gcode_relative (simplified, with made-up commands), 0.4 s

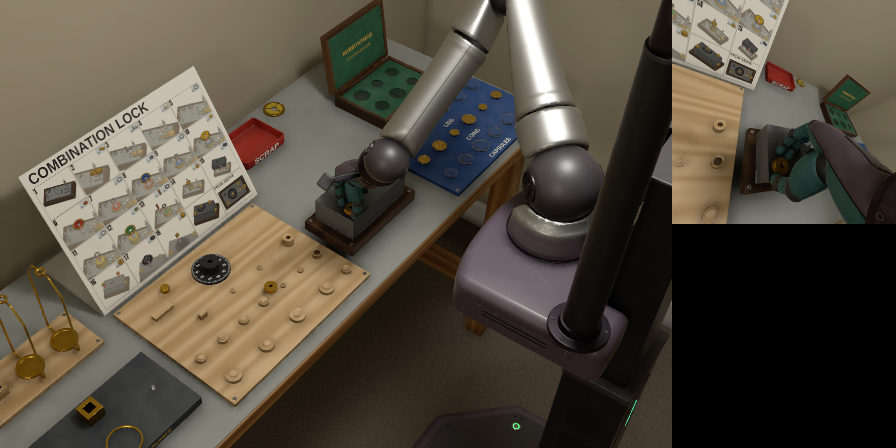R 458 -11 85, -1 0 -100, 86 -51 0, 28, tips 15 26 124, 24 68 126, 7 68 125, -10 40 66, -22 39 59. Base. Camera -231 985 1272, 41 -57 -71, -81 -59 0

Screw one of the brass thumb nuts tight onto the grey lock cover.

G91 G1 X-0.8 Y-0.6 Z0.2 A-0.2 B-0.3 C33.4 S27.1
